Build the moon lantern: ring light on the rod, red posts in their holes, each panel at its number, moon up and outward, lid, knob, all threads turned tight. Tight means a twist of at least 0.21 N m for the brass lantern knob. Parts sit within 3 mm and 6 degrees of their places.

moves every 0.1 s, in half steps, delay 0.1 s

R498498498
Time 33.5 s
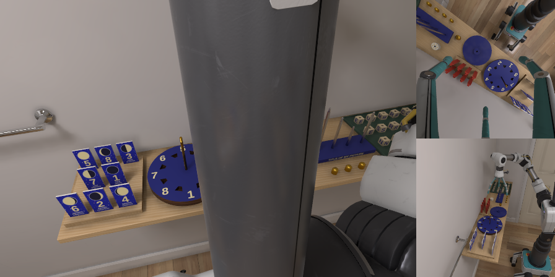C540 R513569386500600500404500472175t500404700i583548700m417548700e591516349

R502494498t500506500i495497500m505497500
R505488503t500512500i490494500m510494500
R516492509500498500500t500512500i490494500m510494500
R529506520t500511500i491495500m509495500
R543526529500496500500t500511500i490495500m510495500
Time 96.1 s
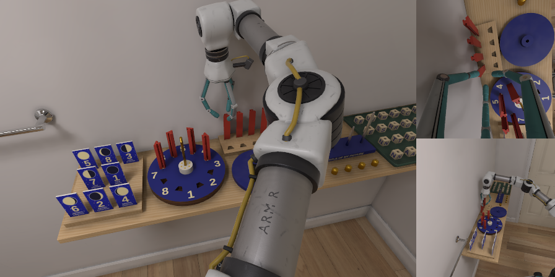C540 R506611419508599515445517418035t500476700i520512699m480512699e527549323

R501512515508532502500
hold
hold
hold
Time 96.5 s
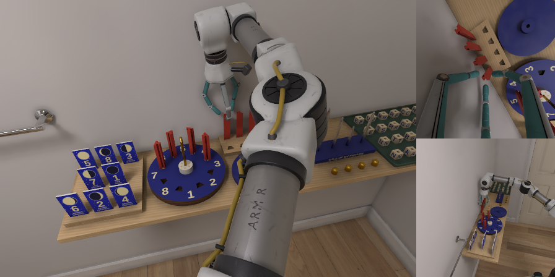C540 R507614424512598517426520436035t500476700i520512699m480512699e524550325

hold
R499508496t500505500i497498500m504498500
R500518498
R500526498t500505500i497498500m504497500
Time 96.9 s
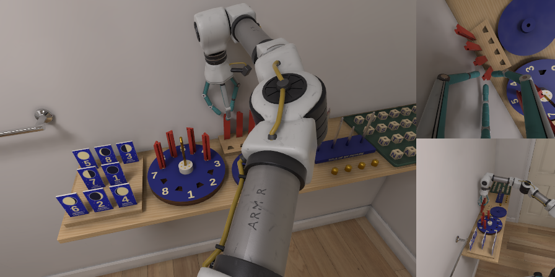C540 R507615424512598517426520436030t500479700i519511699m482511699e524550325

R500524498t500505500i497498500m504497500
Rt500505500i497498500m504498500
R499504496t500505500i497498500m504498500
Rt500505500i497498500m504498500
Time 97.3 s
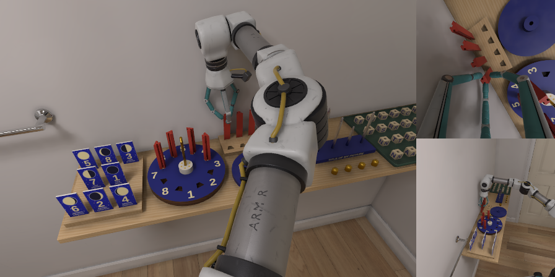C540 R507619424512598517426520436019t500485700i515509699m487508699e525552325

Rt500505500i497498500m504498500
Rt500500499i497498501m499500500
R498496498i497498501
R498488498i496498500
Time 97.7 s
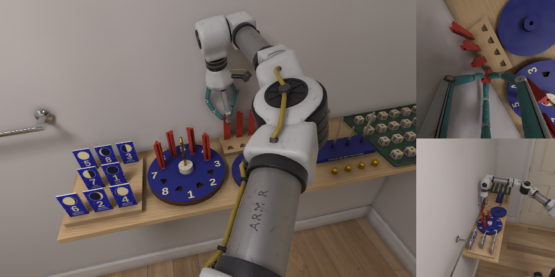C540 R507619424512598517426520436014t500487700i511506700m487508700e525552325

R498476498i495497500
R499464496t500499501i495497500
R499458496t500503499i494497498m506496498
R497458495t500511496i488493493m515492494
